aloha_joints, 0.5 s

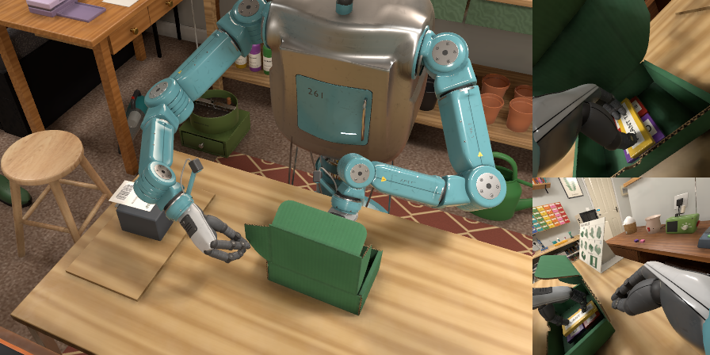R joints 77 26 -62 63 112 -57 8, 616 -32 857, -45 69 -57, 86 50 -8, 0, tips 14 42 124, 21 51 126, 4 52 125. L joints 55 33 -59 119 21 -91 62, 517 121 762, 0 0 -100, -100 2 0, 40, tips 15 -19 125, 21 -74 125, 4 -74 125. Torso joints 184. Base. Camera 1248 335 1728, -66 -32 -68, -42 91 -2
[0.965, 0.571, -1.022, 2.071, 0.360, -1.588, 1.080, 0.42, 0.015, -0.019, 0.125, 0.021, -0.074, 0.125, 0.004, -0.074, 0.125, 1.351, 0.447, -1.077, 1.104, 1.963, -0.988, 0.133, 0.00, 0.014, 0.042, 0.124, 0.021, 0.051, 0.126, 0.004, 0.052, 0.125, 0.184, 0.000, 0.000, 0.000]

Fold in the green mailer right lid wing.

[0.955, 0.573, -1.031, 2.064, 0.348, -1.577, 1.082, 0.41, 0.015, -0.020, 0.125, 0.021, -0.075, 0.125, 0.004, -0.075, 0.125, 1.325, 0.544, -1.147, 1.335, 1.892, -0.818, 0.328, 0.00, 0.016, 0.046, 0.123, 0.020, 0.048, 0.125, 0.004, 0.052, 0.125, 0.185, 0.000, 0.000, 0.000]
